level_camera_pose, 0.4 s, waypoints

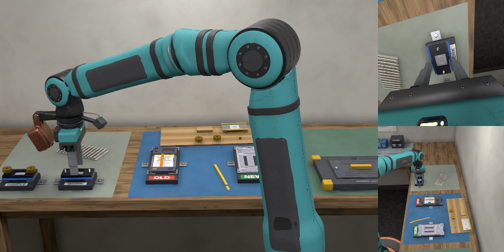R -321 644 1232, 1 100 0, -1 0 -100, 48. Camera 696, -1 40 92, 100 2 0
R420661558501600500499500400048

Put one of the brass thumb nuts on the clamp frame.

R433651567500600500499500400048
